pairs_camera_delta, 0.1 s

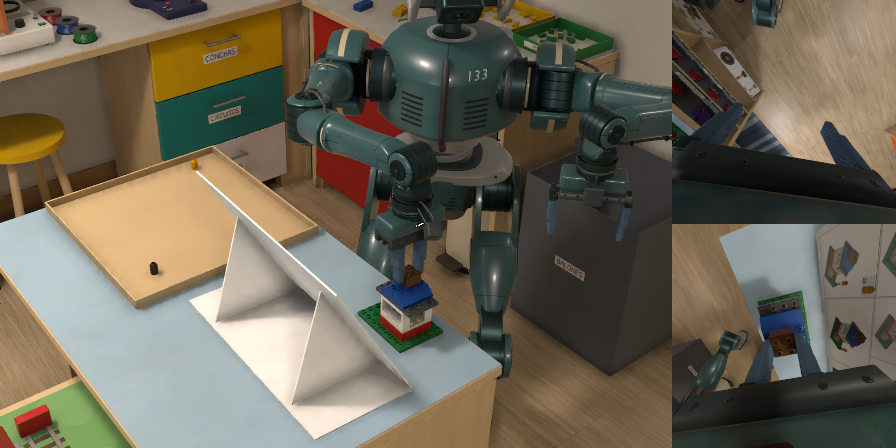R 123 79 1599, 1 83 55, -83 31 -46, 30. L 448 10 1693, 0 83 55, 98 10 -15, 110. Base. Camera 1079, 0 -83 -55

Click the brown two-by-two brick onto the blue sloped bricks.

R: position x=-1 y=+1 z=-1 rotation rx=+0.0 ry=-0.4 rz=-0.3 grip=-30 | base forward=+0 left=+0 turn_left=+0.0
